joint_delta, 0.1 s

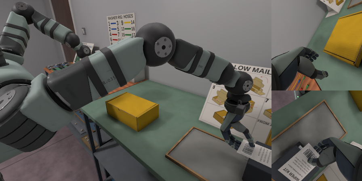R joints 119 20 -12 59 10 -54 -122, 552 -493 941, 1 -71 -71, -1 71 -71, 31, tips 13 18 105, 18 61 105, 3 61 105, -11 62 102. L joints 152 29 25 124 24 3 -27, 487 168 1016, 0 0 -100, -95 31 0, 54, tips 12 -6 105, 17 -72 105, 3 -72 105, -11 -73 102. Torso joints 728. Base. Camera 71 -545 1317, 60 69 -41, 73 -68 -6

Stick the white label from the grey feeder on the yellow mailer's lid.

R500500500501500500500499t500501500i500500500m500499500r500499500 L500500500500500500500499t500500500i500500500m500500500r500500500 B500500500
